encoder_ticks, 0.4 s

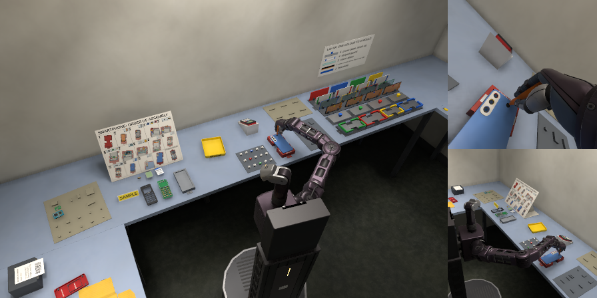R joints 114 51 -113 81 84 -45 26, 640 -264 895, 19 -1 -98, 97 17 18, 0, tips 12 32 104, 20 45 106, 5 44 105, -9 36 47, -18 35 43. Torso joints 461. Base. Camera -716 481 2276, 67 -20 -72, -27 -96 1
3346,2627,767,2975,3004,1535,2341,0,12,32,104,20,45,106,5,44,105,-9,36,47,-18,35,43,461,0,0,2048

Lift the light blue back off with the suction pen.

3350,2624,773,2968,3013,1524,2329,0,13,44,100,18,38,103,5,40,103,-8,36,47,-18,35,43,461,0,0,2048
